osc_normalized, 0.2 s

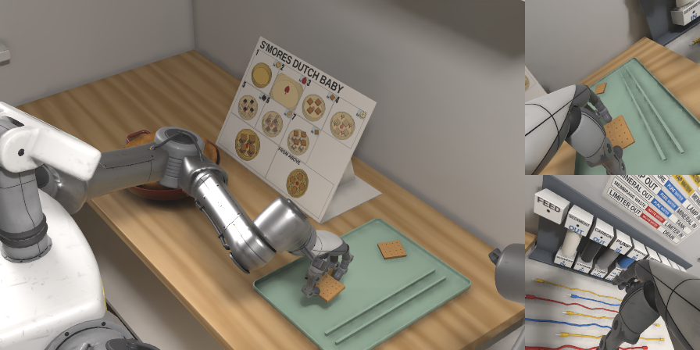R 714 -411 236, 0 0 -100, 97 -26 0, 104, tips 9 -10 133, 25 112 135, 7 113 135, -11 113 131. L 597 52 71, 0 0 -100, -97 -26 0, 27, tips 14 -19 123, 17 -78 123, 7 -47 72, -11 -45 64. Base. Camera -81 -942 1163, 39 72 -57, 87 -48 -1

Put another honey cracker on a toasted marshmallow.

[0.000, 0.000, 0.000, 0.000, 0.000, 0.000, -1.00, 0.000, 0.000, 0.000, 0.000, 0.000, 0.000, 0.000, 0.000, 0.000, 0.000, 0.000, 0.000, -0.023, 0.209, 0.144, -0.011, 0.005, -0.041, 0.77, 0.000, 0.000, 0.000, 0.000, 0.000, 0.000, 0.000, 0.000, 0.000, 0.000, 0.000, 0.000, 0.000, 0.000, 0.000]
